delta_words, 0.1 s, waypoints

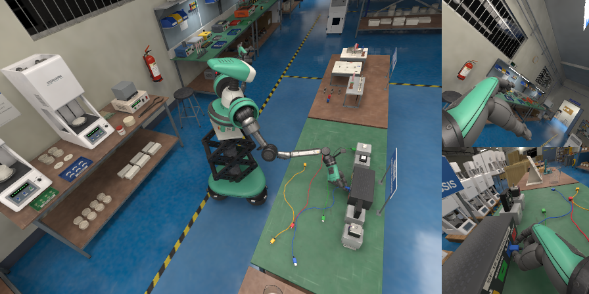R 522 1129 748, 63 67 -40, -54 0 -84, 1, tips 10 44 120, 15 74 126, 7 45 62, -10 43 56, -22 42 51. L 99 705 1945, 49 7 87, 79 39 -47, 96, tips 15 12 123, 21 -106 124, 4 -106 125, -13 -107 122, -28 -104 102. Base. Camera 1170, -12 68 72, 98 18 0

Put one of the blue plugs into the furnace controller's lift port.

R right 0 tipaway 0 open 9t502488503i500498499m500499505r500500503l500499504 L right 0 B500500500
